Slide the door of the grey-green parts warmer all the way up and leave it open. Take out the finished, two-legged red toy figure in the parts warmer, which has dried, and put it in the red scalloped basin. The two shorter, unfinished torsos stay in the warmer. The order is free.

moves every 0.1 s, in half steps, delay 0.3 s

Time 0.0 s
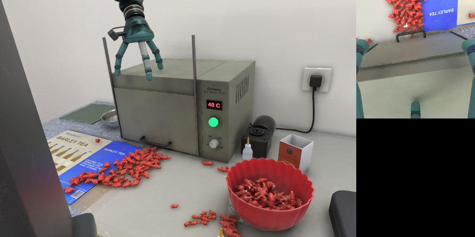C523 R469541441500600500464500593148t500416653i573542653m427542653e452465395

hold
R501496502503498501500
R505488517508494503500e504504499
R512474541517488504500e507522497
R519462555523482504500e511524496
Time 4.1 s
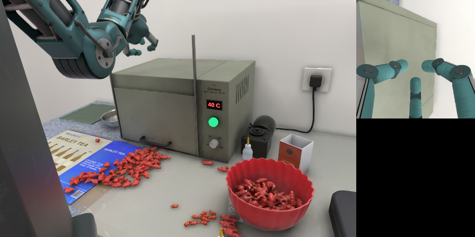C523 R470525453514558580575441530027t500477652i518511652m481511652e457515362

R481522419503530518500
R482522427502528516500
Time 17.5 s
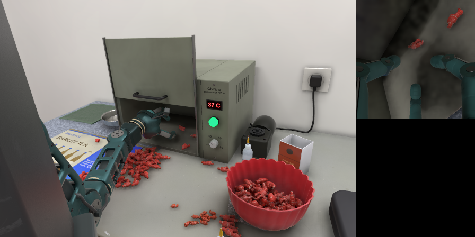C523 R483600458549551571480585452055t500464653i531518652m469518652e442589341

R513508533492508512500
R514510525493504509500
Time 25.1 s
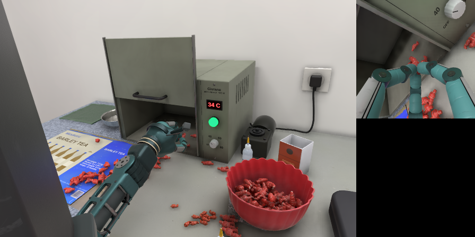C523 R495590415541541581483591462003t500494652i510506652m491505653e435594307

R557470415486502508500
R567474420482506509500
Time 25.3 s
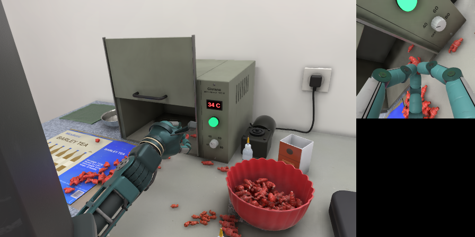C523 R498586405539544581483590459003t500494652i510506652m491505653e431594304

R575480423479510513500
R578486424477512513500
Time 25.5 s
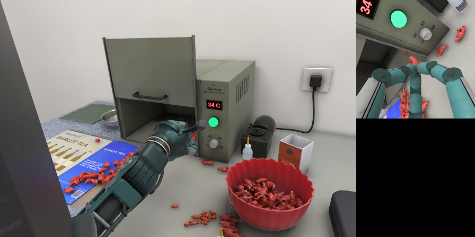C523 R503583395538548579480588456003t500494652i510506652m491505653e428593304

R578490426475512514500
R578492426476512516500
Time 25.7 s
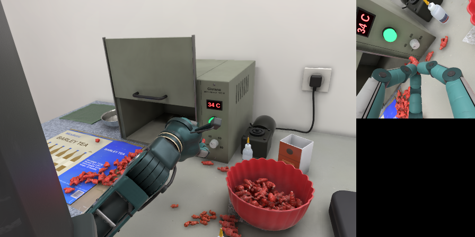C523 R510580387538555574476584451003t500494652i510506652m491505653e430594308

R579496428474510517500i494497497
R574500432474510515500
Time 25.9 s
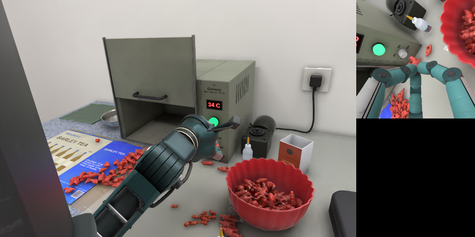C523 R518579379538562568470578446003t500494652i510506652m491505653e437594312

R563502443477508513500
R550502457483508511500
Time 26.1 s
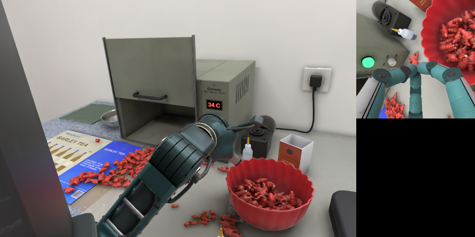C523 R526579371537570561463571441003t500494652i510506652m491505653e446594314

R535504469488506507500
R521504481491502506500
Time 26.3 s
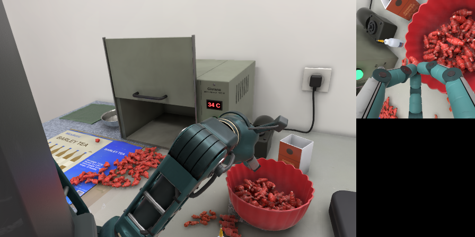C523 R534579364535577553457564436003t500494652i510506652m491505653e457592315

hold
hold
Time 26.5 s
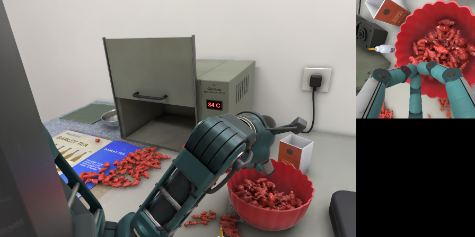C523 R539580359533581548453558434003t500494652i510506652m491505653e464590315

hold
hold
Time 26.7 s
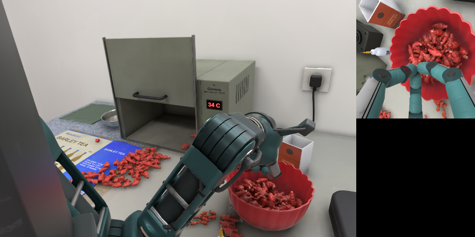C523 R541580357532583546452556432003t500494652i510506652m491505653e467589315

R500514500
R500532500m506498497
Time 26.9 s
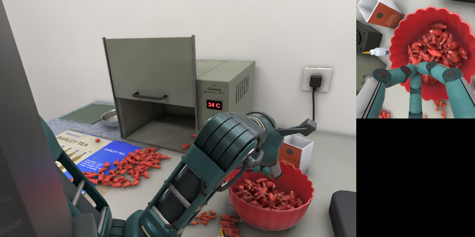C523 R541580357532583546452556432003t500494652i510506652m491505653e468589315

R500546500m506498498
R501550502m506498498
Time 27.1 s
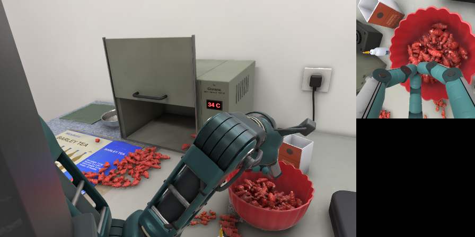C523 R540580358532583546452556432003t500494652i510506652m491505653e467589315

R500544500m506498497
R500536500m506498497
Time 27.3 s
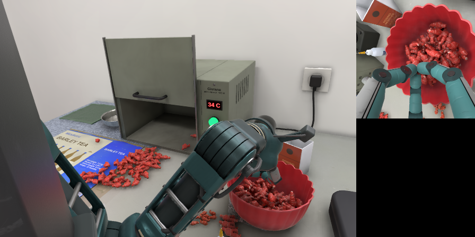C523 R541584358532583546452556432003t500494652i510506652m491505653e465590315

R500526500m506498497
R500522500i496498498m504498498
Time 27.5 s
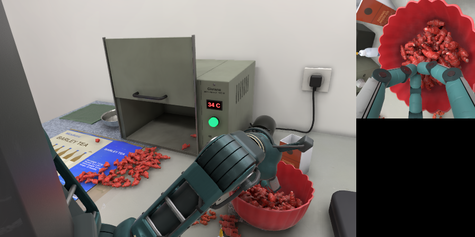C523 R541590358531583546452556432003t500494652i510506652m491505653e462591314

Ri498499499m501499499
R500502500t500499500i501500500m499500500
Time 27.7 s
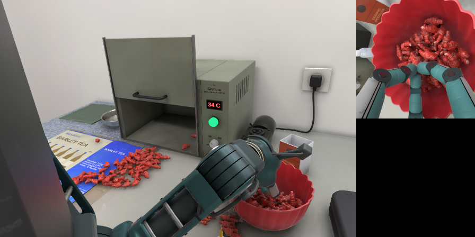C523 R541593358532583546452556432003t500494652i510506652m491505653e460591314

R500496500t500498500i501501500
R500494500t500497500i502501500m499501500
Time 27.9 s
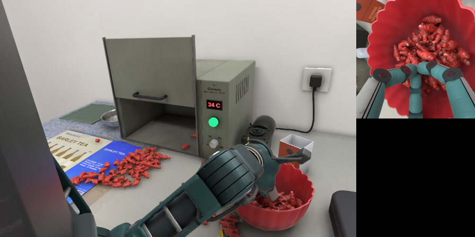C523 R541595358532583546452556432003t500494652i510506653m490506653e458592314

Rt500497500i502501500m498501500
R500494500t500493500i505503500m495503500
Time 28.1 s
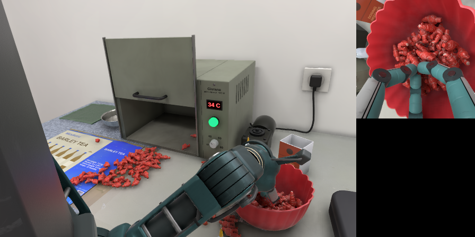C523 R541595358532583546452556432005t500493652i511506653m489506653e458592314

R500482500t500488501i509505500m491505500
R499466498t500484501i512507500m488507500
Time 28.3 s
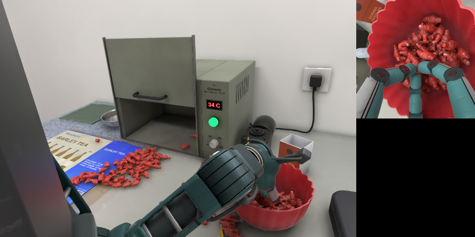C523 R541594358532583546452556432007t500491652i512507653m489506653e458592314

R495452493t500487500
R491442488i505503500
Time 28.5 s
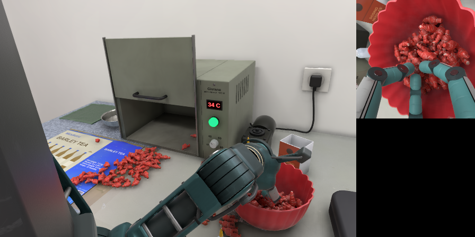C523 R541594358532583546452556432014t500487652i515508653m486508653e458592314

R490428485i501501500
R486420482
